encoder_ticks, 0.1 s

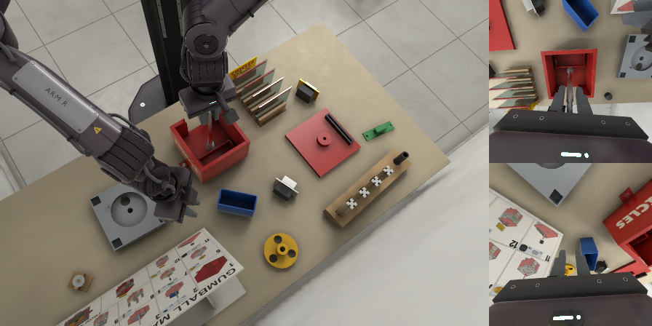R joints 79 17 -103 64 -51 5 69, 596 -12 917, 13 34 -93, -93 36 0, 19. L joints 117 11 -133 111 -47 13 -158, 408 55 996, 0 0 -100, 30 -95 0, 21. Torso joints 839. Base. Camera 816 10 1783, -34 13 -93, 18 98 7
2945,2238,877,2774,1467,2104,2837,19,3383,2178,540,3316,1509,2192,249,21,839,0,0,2048

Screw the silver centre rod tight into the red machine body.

2945,2237,877,2773,1467,2104,2837,19,3380,2179,541,3314,1508,2192,259,21,839,0,0,2048
